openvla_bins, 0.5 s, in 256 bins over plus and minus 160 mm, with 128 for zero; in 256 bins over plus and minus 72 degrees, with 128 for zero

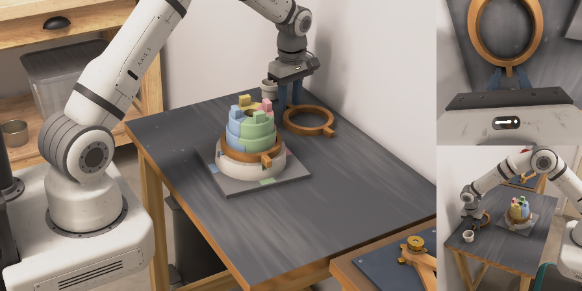R 181 -110 1634, 1 84 55, -82 32 -47, 34. Camera 832, -1 -84 -55

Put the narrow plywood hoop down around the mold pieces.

128 133 132 128 128 128 0
